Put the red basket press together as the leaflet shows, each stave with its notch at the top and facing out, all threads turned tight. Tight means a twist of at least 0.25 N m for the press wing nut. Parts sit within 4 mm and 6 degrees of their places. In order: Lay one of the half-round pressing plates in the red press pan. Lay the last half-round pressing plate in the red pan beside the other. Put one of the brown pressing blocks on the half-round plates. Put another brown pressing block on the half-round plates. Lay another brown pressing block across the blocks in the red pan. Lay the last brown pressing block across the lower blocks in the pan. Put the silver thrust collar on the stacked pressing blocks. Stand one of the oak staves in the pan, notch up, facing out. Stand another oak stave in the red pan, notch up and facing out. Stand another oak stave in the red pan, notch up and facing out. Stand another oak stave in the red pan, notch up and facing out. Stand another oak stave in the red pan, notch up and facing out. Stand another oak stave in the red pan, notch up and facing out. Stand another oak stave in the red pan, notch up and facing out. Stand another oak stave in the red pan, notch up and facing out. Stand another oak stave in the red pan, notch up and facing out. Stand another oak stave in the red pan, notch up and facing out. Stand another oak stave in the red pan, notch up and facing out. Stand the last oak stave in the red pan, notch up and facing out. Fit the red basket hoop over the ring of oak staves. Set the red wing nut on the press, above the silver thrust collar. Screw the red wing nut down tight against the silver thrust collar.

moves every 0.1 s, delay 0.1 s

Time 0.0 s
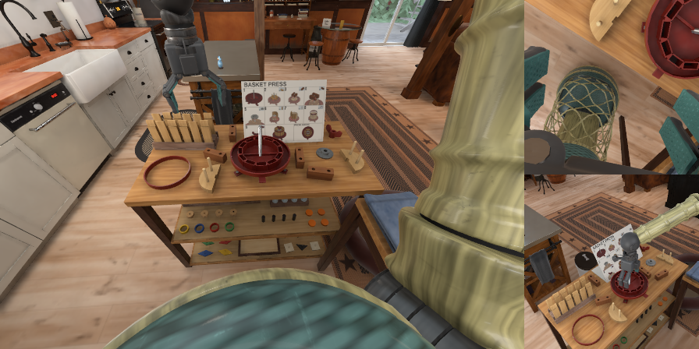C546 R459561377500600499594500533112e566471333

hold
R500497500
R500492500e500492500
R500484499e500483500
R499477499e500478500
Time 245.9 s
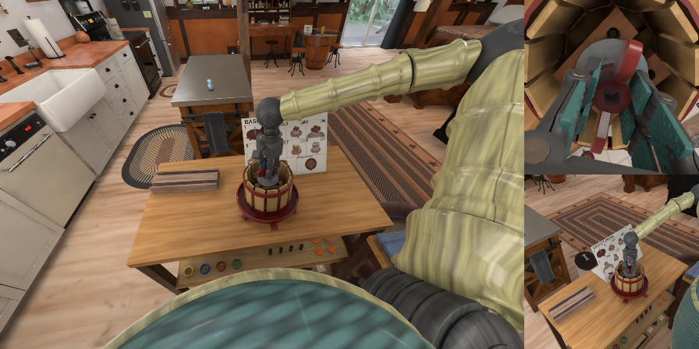C546 R508625377499600500438500579029e619526357

hold
R499500500500521500500
R499500500499543500500e497491498
R499500500499551500500e496491498
R499500500499551500500
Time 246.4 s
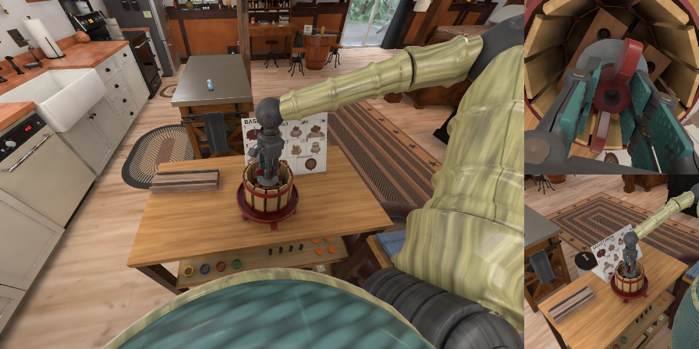C546 R508625378499600500484500599029e617523356

R499500500500545500500e495491498
R499500499500534500500
R499500499500527500500
R499500499500526500500
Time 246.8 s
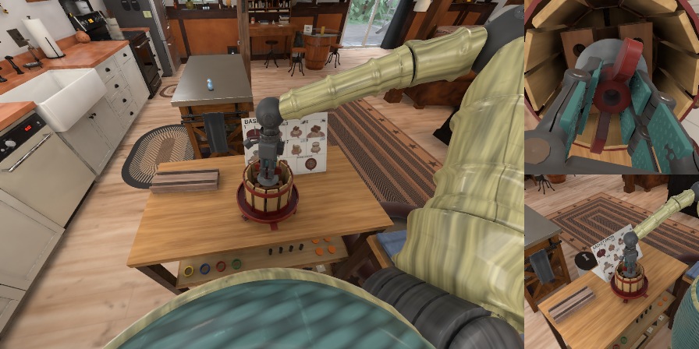C546 R508625377500600500539500592029e615519355

R499500499500526500500e498495499
R499500499500525500500
R499500499500525500500
R499500499500525500500
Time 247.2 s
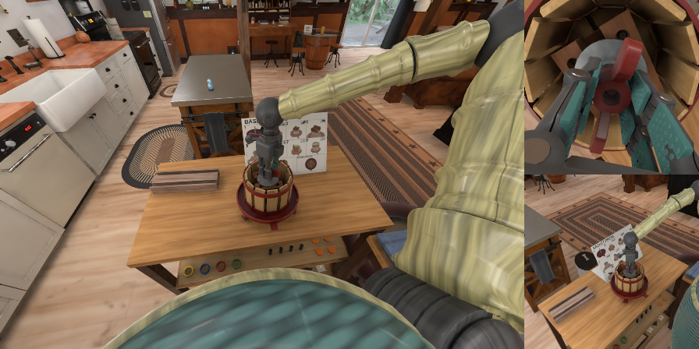C546 R508625377500600500567500574029e613516354

R499500499500525500500e498495498
R499500499500525500500
R499500499500525501500
R499500499500526501500e497493498
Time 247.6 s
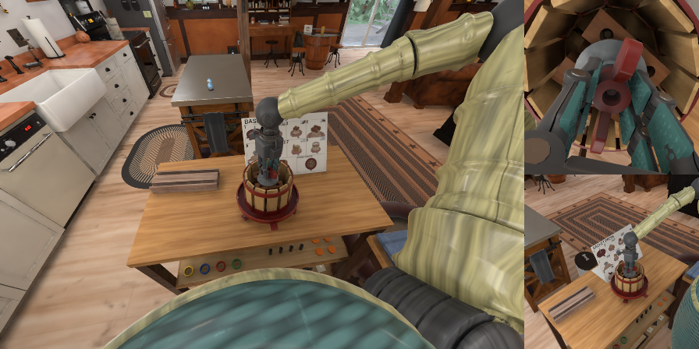C546 R508625377500600500590500544029e612513353

R499500499499526500500
R499500500500499500500
hold
hold
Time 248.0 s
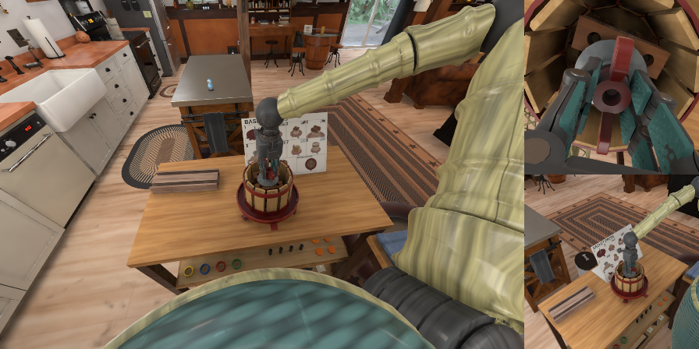C546 R508625377500600500595500531029e611512353

hold
hold
R499500500500499500535
hold
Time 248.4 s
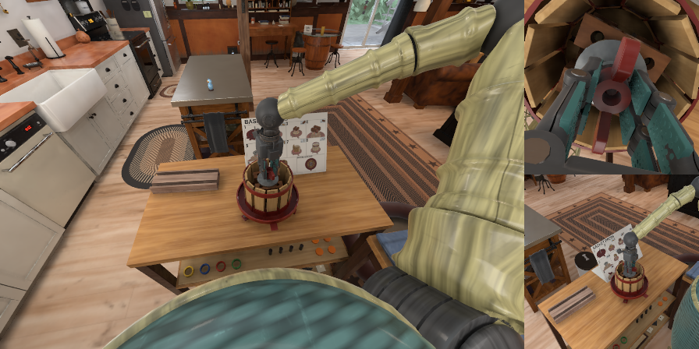C546 R508625378500600500595500532037e611512353

hold
hold
R500499499
R500493499e504501498
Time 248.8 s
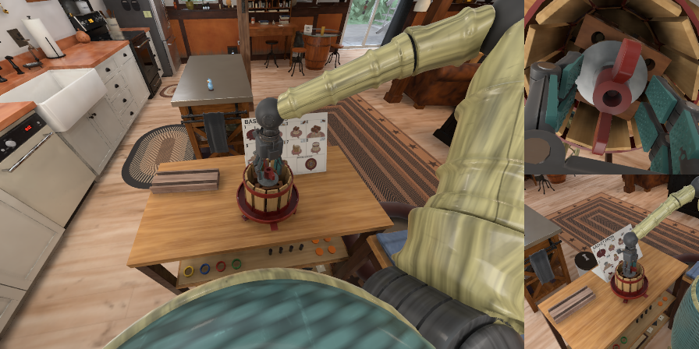C546 R508625377500600500595500532064e611512353

R500484500e506498494
R500469499e509492488
R501454497e512486482
R506451483e518486477
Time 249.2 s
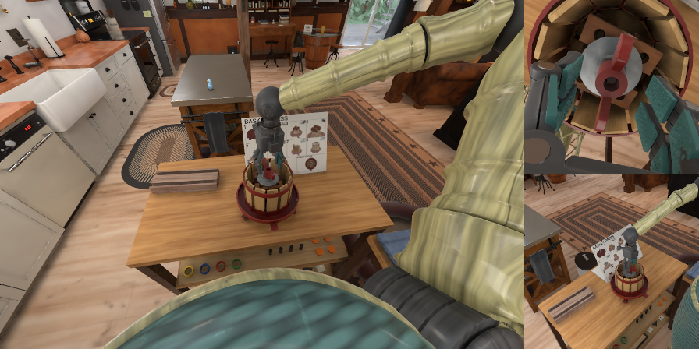C546 R508612377499600500595501532064e615508348

R512459466e524489473
R517471454e528494472
R519480450e528498473
R516488459e523500479
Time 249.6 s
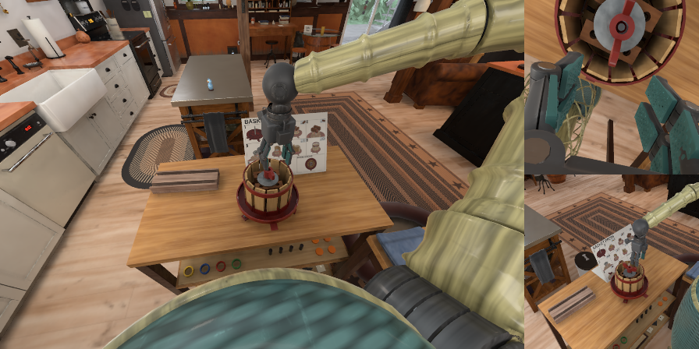C546 R514598360499600501595501532064e627506336

R510493472e514501486
R505497485e507501493
R502499494
hold
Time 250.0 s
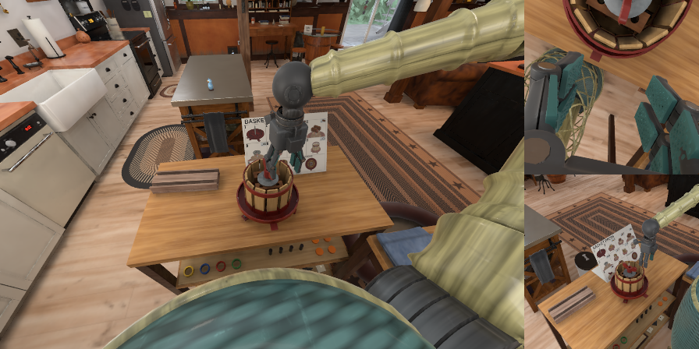C546 R517596352499600500595500532064e631506331

hold
hold
hold
hold
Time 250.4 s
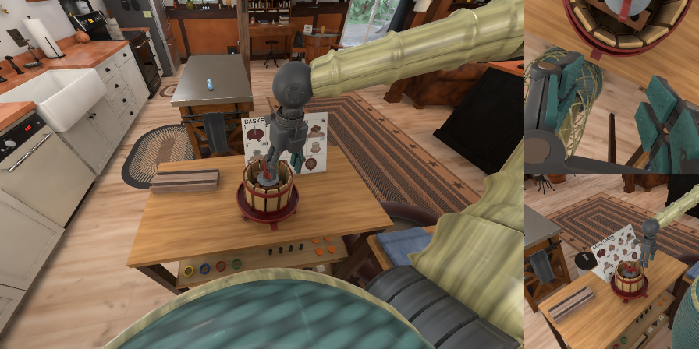C546 R517596352500600500595500532064e631506332

hold
hold
hold
hold
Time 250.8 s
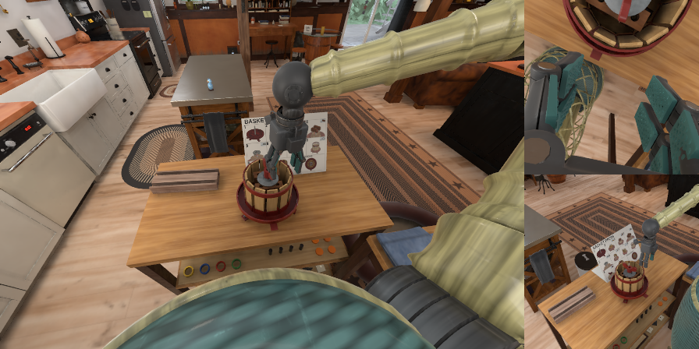C546 R517596352500600500595500532064e631506332

done
